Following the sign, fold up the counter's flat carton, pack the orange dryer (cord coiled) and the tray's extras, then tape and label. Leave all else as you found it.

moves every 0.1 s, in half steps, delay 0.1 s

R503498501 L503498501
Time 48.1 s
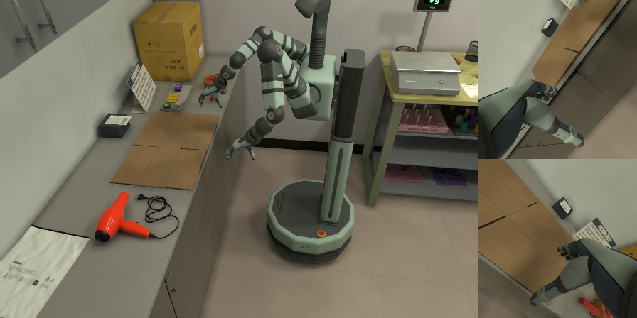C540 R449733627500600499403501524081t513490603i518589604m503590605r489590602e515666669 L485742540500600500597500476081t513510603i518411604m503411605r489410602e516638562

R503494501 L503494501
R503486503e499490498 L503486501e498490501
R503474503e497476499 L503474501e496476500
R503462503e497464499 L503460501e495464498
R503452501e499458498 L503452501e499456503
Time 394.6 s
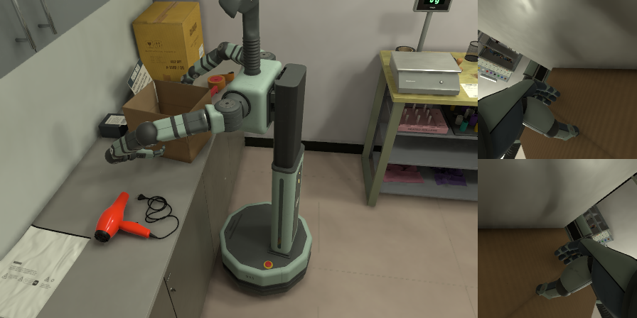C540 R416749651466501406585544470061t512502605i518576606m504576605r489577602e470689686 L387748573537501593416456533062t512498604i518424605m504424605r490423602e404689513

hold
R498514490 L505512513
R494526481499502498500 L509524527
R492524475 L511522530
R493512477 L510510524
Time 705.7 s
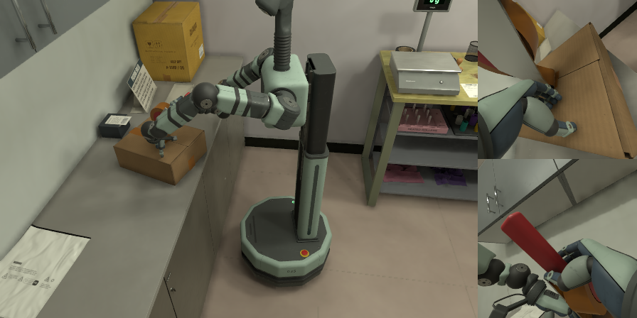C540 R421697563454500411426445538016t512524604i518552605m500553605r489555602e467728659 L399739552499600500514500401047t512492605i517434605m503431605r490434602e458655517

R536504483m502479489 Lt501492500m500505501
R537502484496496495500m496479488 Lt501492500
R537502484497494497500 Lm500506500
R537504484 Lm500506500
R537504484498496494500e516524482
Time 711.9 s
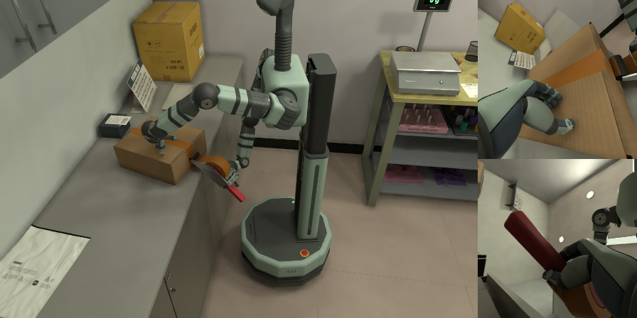C540 R466783541455500411561427469015t515524604i516552605m504552605r489553601e495751627 L399739552498600500514500401040t513487605i518434606m503435605r490434602e458655518

R483460501499500498500 Li500501500
R483458501t510546468r501492497
R484452503497502493500 Lt499508500
R488446503492502486500
R494440502489502479500
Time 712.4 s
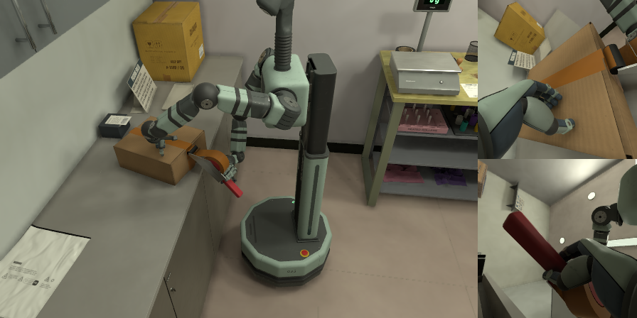C540 R464774540455500411562428469015t514524604i516552604m504552605r490553601e483746634 L399739552498600500514500401040t513487604i518434605m503435605r490434602e458655518

R498436501486500471500 Li500501500
R507434497483500464500
R510430494481500465500 Li499501500
R509422496485498474500e480484526 Lm500498501
R499412503490498480500
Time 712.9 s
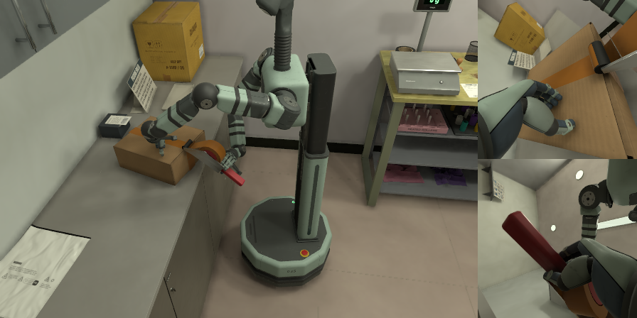C540 R465758540455500411545414477015t513524604i516552604m504552605r490554601e476741639 L399739553499600500514500401040t513488604i518434605m503435605r490434602e458655518

R490408508491498480500 Lm500497501
R486410513490496476500
R483418516486496471500t507546469 Lt499506501
R479422517482496467500
R477424516483496464500
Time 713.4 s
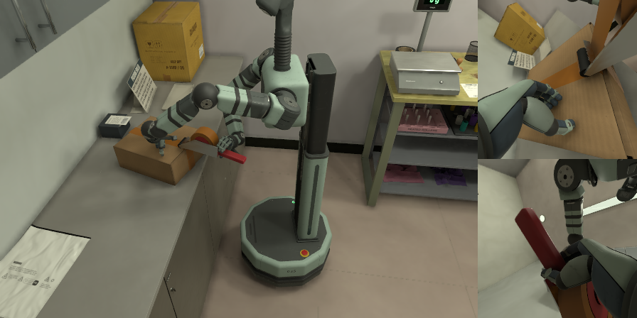C540 R463735543457501410528405486014t519525604i515552604m504550604r490548600e468733647 L399739553499600500514500401040t512488604i518434605m503435605r490434602e458655518

R475428517483496464500t504545469i502476488m501483491e497488523 Lm501496500
R470430517483496464500e499490522
R468434518483496464500t502545470r500497499 Lt499506500i500502500
R467432518484498463500
R464434517484498463500 Lm500499501
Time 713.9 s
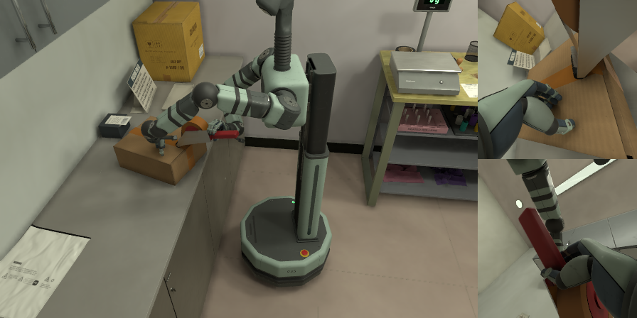C540 R456717548461500408497400501014t519525604i516553605m502549604r490547599e466729653 L399739553499600499514500401042t512487605i517434605m504432605r490434602e458655518

R461430516485498465500 Lm499500501
R461428514485498465500t501545469i501475487m502485491
R459426515485500465500 Lt499505501
R458428513485500465500t498544470i501473487r500499500 Lt499504501m499500501
R458426513485500465500m500484490r500500501
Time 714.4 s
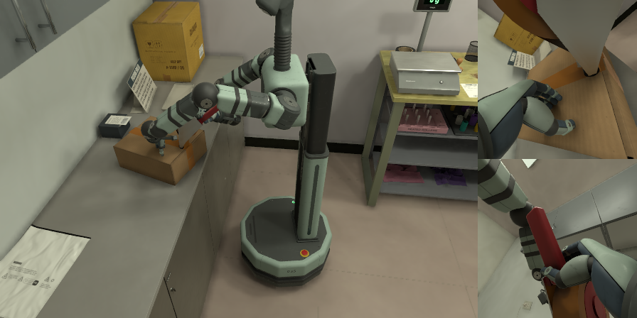C540 R446699552462500407466407514012t522526604i516554605m504549604r490545599e462723655 L399739553499600500514500401042t512488604i517435605m504433605r490434602e458655518

R461428514486500467500e486474502 Lm499501500
R466436512488500472500t491541471i501472485m500486491r500499501 Lt499504500i500500501
R475454508491500480500
R486476504 Lm500502501
Rt489541472i501471485m502489493r500498499 Lt499503500i500499500
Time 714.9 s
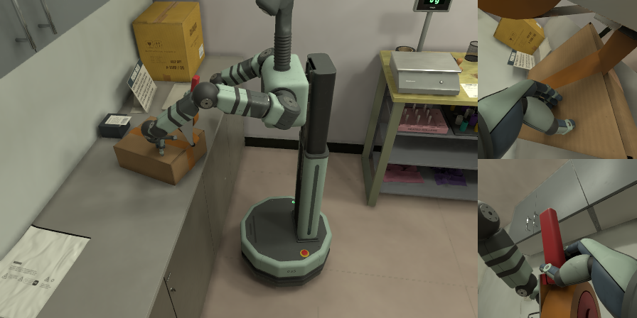C540 R437682556463500407442422523009t527529603i515554605m503546603r490544600e459716656 L399739553499600500514500401041t512488605i518435606m503433605r490434602e458655518

Lm500501500
hold
Lm501501500
Li500499500
R498500494
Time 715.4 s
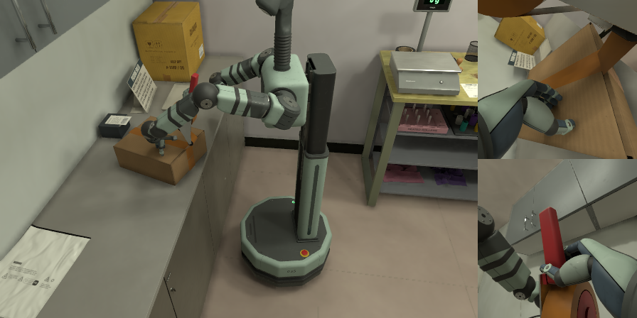C540 R437681556463500407441423524010t526529603i516555605m503547603r490543599e458715656 L399739553498600500514500401041t513488604i518435605m503434605r490434602e458655517

R496502495 Lt499503501m500502500
Rt489541470m501488493r500499500 Lt499502501
hold
Li499499500
hold
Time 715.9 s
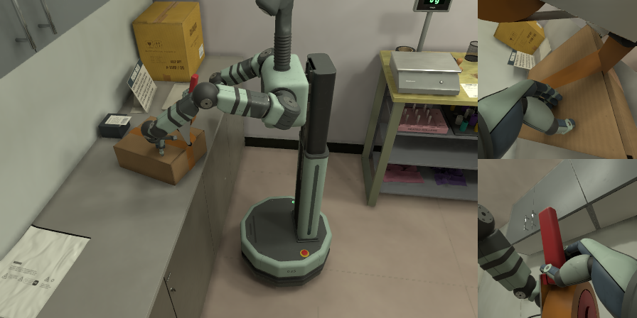C540 R436682556463500407441423524010t525528603i516555605m503547603r490542599e458715656 L399739552499600500514500401041t513487605i518435605m503434605r490434602e458655518

R494494511501498502500
R484484535502496504500
R472472562502492506500 Lm501502500
R462466585505490507500
R459462600505488507500 Lt499503500m501503500
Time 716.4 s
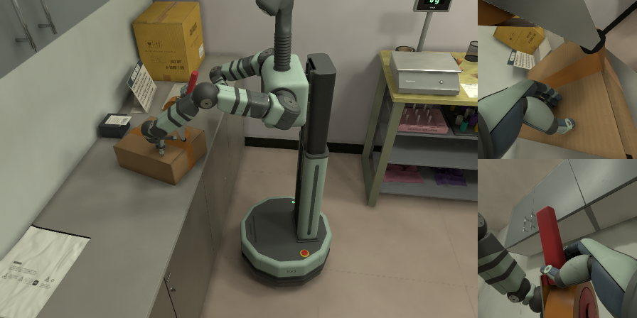C540 R434679563466500406442422521011t524528603i516555605m503548603r490542599e459709666 L399739552499600499514500401040t513486605i517434605m503434605r490434602e458655518

R464462604504488505500 Lm500502500
R470464604503490503500 Lt499503500i500499500
R474468604503492503500e586458585
R480472606503492501500
R487476609503494501500
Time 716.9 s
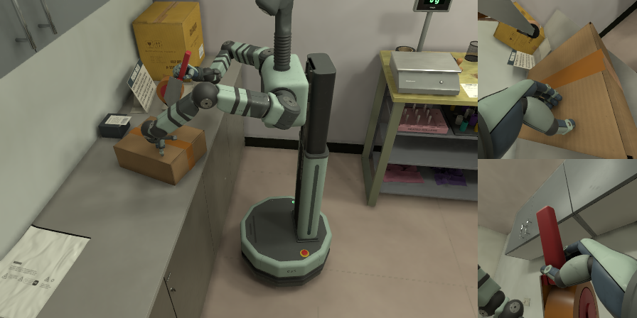C540 R425670590475502403443419513011t524528603i516555605m503548603r490542599e476690694 L399739553499600500514500401040t513487604i517435605m504435605r490434602e458655518

R496480610502496499500 Lm500500501
R502488608501500497500t491542470i500470484r501498499
R510496606500502496500 Lt499502500i501499501m499500501
R517502608500504496500 Lt499501500
R525508607500506496500m502487493r500497499 Li501498501m499499501
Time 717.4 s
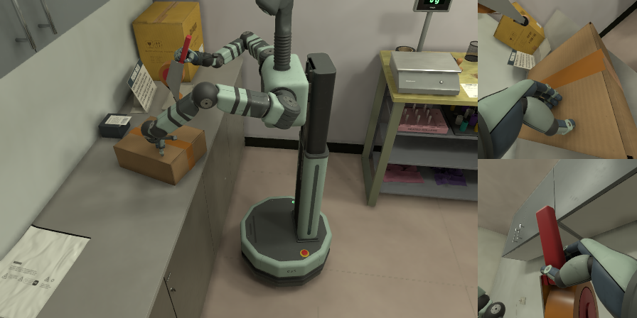C540 R425666619477504403441420511011t523528603i516555605m503548603r490542599e500685707 L399739553499600500514500401040t513488604i517435605m504435605r490434602e458655518

R529514605500510496500
R531520600500512494500
R535526598501514493500i499473486m497488494r500499499
R538532597500516496500 Lt499501501
R540536596500516496500e577490492 Lm500498501
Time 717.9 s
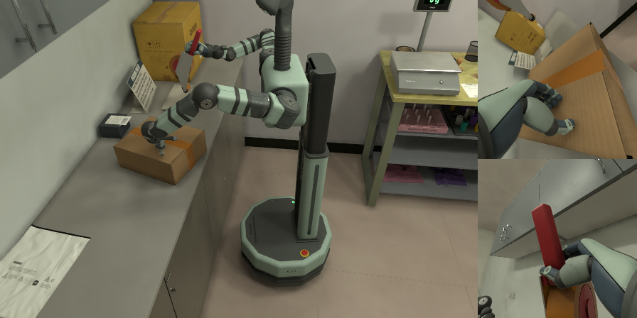C540 R432671647469505405438424516013t523526603i518553605m506549604r490542600e526684710 L399739552498600501514501401040t513487604i518434606m503435605r490434602e458655517

R540538594500518496500m500487493r501495498e570490490 Lm500498500
R541540591501520497500e562492487
R542544589501520497500e552494485
R540548590501520497500
R540548590500520500500i500472486m504487493r501497498
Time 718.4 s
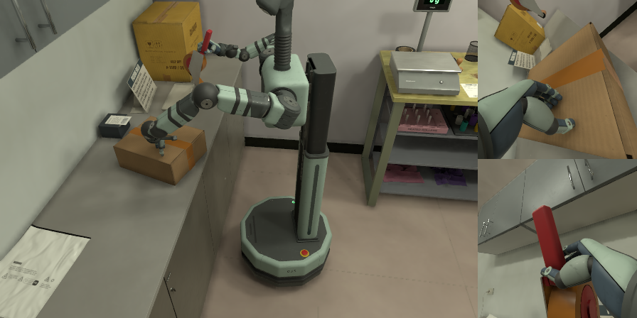C540 R443682673453507412438426527012t521526603i516554605m500547604r490543600e544682707 L399739552499600500514500401040t513487605i518434606m503434605r490434602e458655517

R539548588500522500500 Li500499500
R539550588502522499500
R537552588502524499500r500495497
R536554587501524502500
R534554586501524502500
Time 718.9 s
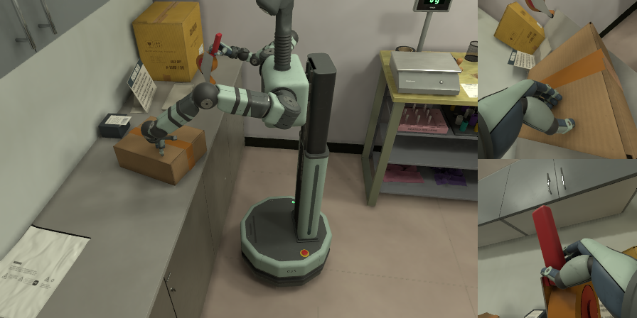C540 R453696698437508423444427539012t521526603i516554605m501547604r490543599e551685704 L399739552499600500514500401040t513487605i518434605m503434605r490434602e458655517

R534556586501524502500 Lm500500501
R531556585502524504500
R530558583502524504500
R527560580502526504500
R518564558503520501500 Lt499502500
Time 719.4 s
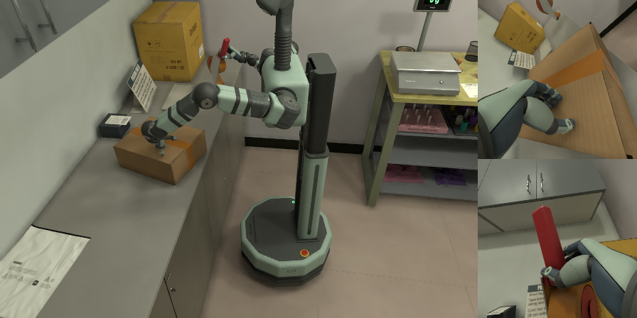C540 R461711721422506438455426550012t521526603i516554605m500547604r490542599e551700702 L399739552498600500514500401040t513487605i518434605m503434605r490434602e458655517

R502566521506508498500
R484552487511498489500t494544469i500472485r501494497
R468524466520494481500
R460512456525492472500
R456506451527490471500i499474487e476402536 Lm500501500
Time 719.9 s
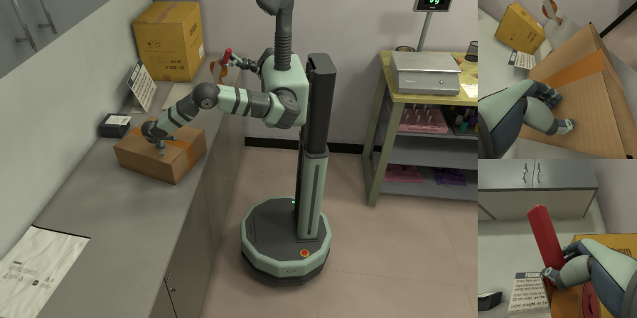C540 R460725725419519444452425544014t518525604i518553604m500549604r489545600e546702703 L399739552498600500514500401040t513487604i518434605m503434605r490434602e458655517

R455510450526490469500e478412525 Li501500500
R457512449527490471500t497546469i499475488r502490495e480416519
R459518450527492471500e479426513
R462522451524492470500 Lt498501500m501500500
R467526457524490470500
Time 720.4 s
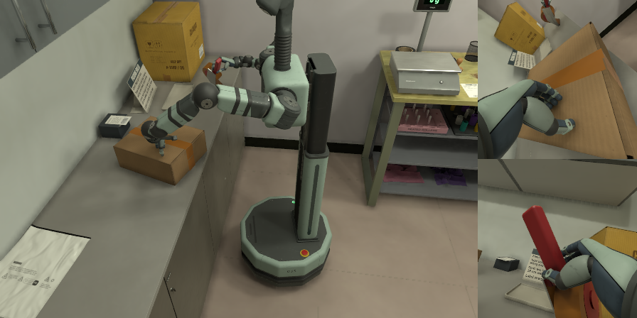C540 R449730713433552447430432522014t517524604i516553604m500549604r489546600e541682707 L399739552498600500514500401041t513487604i518434605m503434605r490434602e458655517

R471528467527490471500 Li500499500
R475532482527492471500
R481536497525492472500
R486540513525492472500
R489542526526494474500 Lm500501501
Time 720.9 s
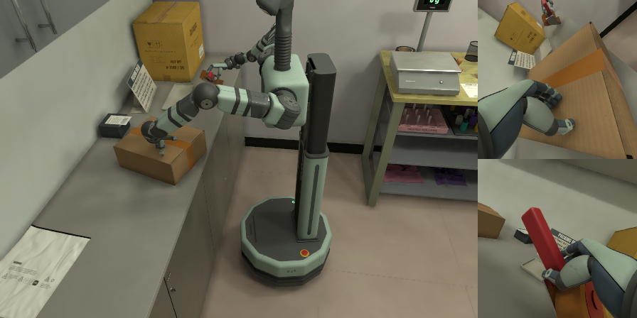C540 R444739708452576456415448503014t517524604i516553605m500549604r489545600e537674708 L399739552498600500514500401041t513487604i518434605m504434605r490434602e458655517

R493546535526494474500i500474486m504486493r502490495
R496550541528492473500 Lt498501501
R502552545527492471500 Li500500501
R503554544527494471500
R507556538526494474500i499475487r502490495 Lm499501501
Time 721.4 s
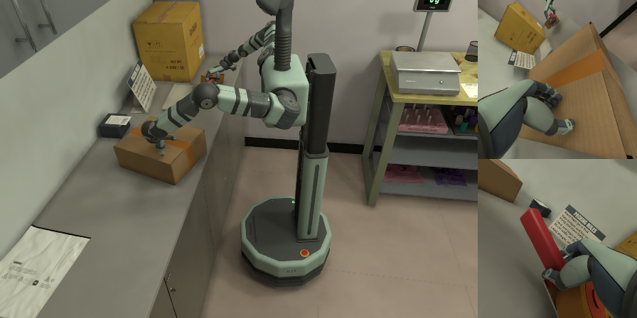C540 R443753718476594475405472487014t517524604i517553605m501549604r489546600e529674709 L399739552498600500514500401040t513487604i518434605m504434605r490434602e458655517

R509556531526494474500 Lt498500500
R509552522525494477500
R508544514522494480500r501491495
R505530507513496486500
R503514503m503487494r500493496 Li501499500
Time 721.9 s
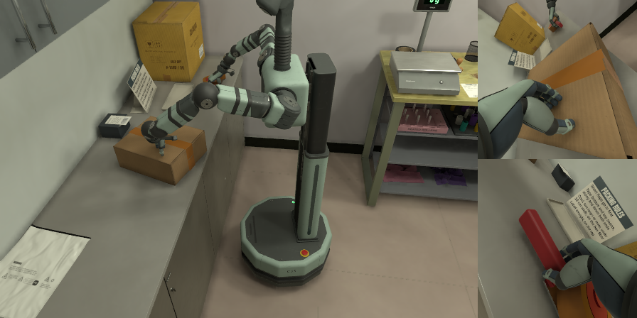C540 R446767727498600497402498478014t517524604i517553605m501549604r491546599e521679710 L399739552498600500514500401040t512487604i517435606m503435606r490434602e458655517

Lm500499500
Lm500501500
R502504499499500498500 Lm500501500
Lm500501500
hold
Rt497529488i500487495m502493497r501497499
Rt500501500i500499500m500499500r500499500 Li500500499
Rt500499500i500501500m500501500r500501500
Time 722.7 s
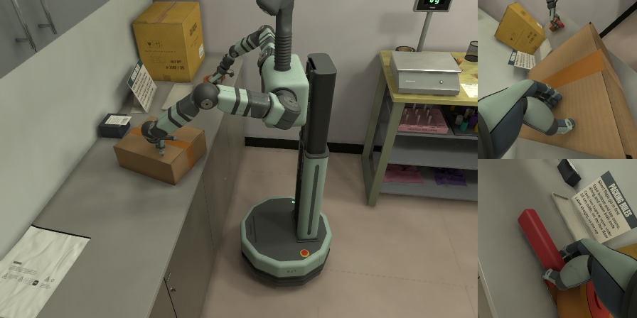C540 R446769728501600500403501478015t517523604i518552604m502548604r490545598e521679710 L399739552498600500514500401040t512487604i518434605m503434605r490434602e458655517

Li500501500
Rt498500499i500501500m500501500r500501500
Ri500501500m500501500r500501500
Rt499496499i500505500m499505500r500505501 Lt499500501
Rt497493500i500511500m500511500r500511502
